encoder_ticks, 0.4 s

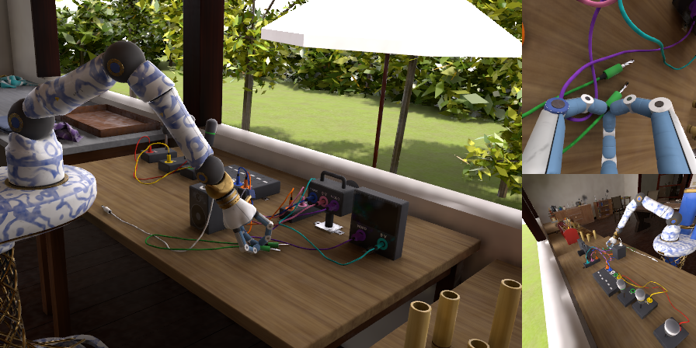R joints 66 54 14 97 14 -1 24, 439 -490 777, 41 -35 -84, -23 -93 28, 6, tips 0 -12 131, 10 5 130, -9 5 131. Torso joints 515. Base. Camera -427 -1358 1376, 67 68 -31, 72 -69 5
2799,2662,2207,3146,2213,2037,2323,6,0,-12,131,10,5,130,-9,5,131,515,0,0,2048

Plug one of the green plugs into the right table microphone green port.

2792,2623,2197,3156,2220,2064,2329,0,0,-8,130,6,3,128,-4,2,128,515,0,0,2048
